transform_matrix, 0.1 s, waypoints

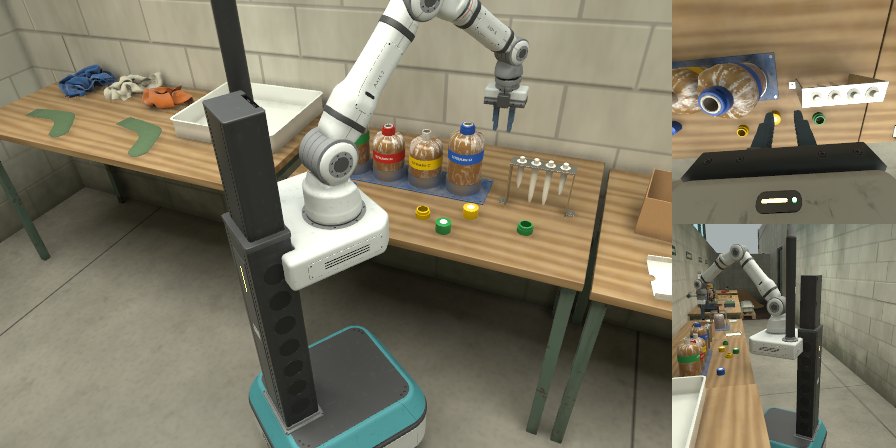R 634 9 253, 1 0 -100, 56 -83 0, 28. Base. Camera -424 -978 966, 36 72 -60, 87 -49 -8
matrix: 0.828 0.561 0.011 0.634 0.561 -0.828 0.004 0.009 0.012 0.003 -1.000 0.253; gripper: 0.028
base: 0.000 0.000 0.000

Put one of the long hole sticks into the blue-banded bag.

matrix: 0.825 0.564 0.015 0.662 0.564 -0.825 0.010 -0.064 0.018 0.001 -1.000 0.230
